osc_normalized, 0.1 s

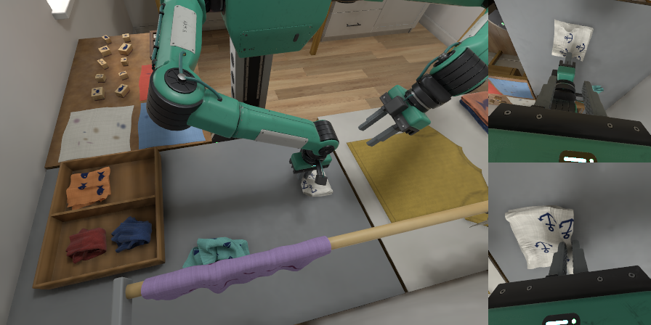R 523 14 47, 0 1 -100, -3 -100 -1, 10. L 536 143 251, -5 -47 -88, 100 -8 -1, 43. Base. Camera 826 -283 719, -50 15 -85, 24 97 3

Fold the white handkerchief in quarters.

[0.001, 0.015, 0.036, -0.007, 0.005, 0.000, 0.89, 0.000, 0.000, 0.000, 0.000, 0.000, 0.000, 0.22, 0.000, 0.000, 0.000]
